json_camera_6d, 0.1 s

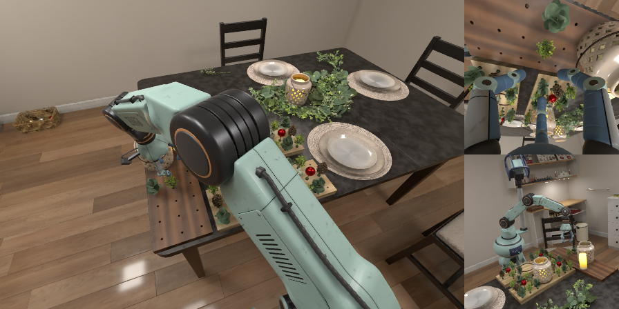R -217 31 721, 18 54 83, -10 -83 56, 59, tips 0 -38 146, 33 19 146, -33 19 146. Base. Head -18 48. Camera 736, 0 -67 -74
{"arm": {"position": [-0.217, 0.031, 0.721], "rotation": [-0.979, 0.179, 0.093, -0.098, -0.825, 0.556], "gripper": 0.059, "thumb": [0.000, -0.038, 0.146], "index": [0.033, 0.019, 0.146], "middle": [-0.033, 0.019, 0.146]}, "base": [0.000, 0.000, 0.000], "head": [-0.316, 0.839]}

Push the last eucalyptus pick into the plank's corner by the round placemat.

{"arm": {"position": [-0.267, 0.046, 0.723], "rotation": [-0.973, 0.223, 0.065, -0.151, -0.820, 0.553], "gripper": 0.059, "thumb": [0.000, -0.037, 0.146], "index": [0.033, 0.019, 0.146], "middle": [-0.033, 0.019, 0.146]}, "base": [0.000, 0.000, 0.000], "head": [-0.316, 0.839]}
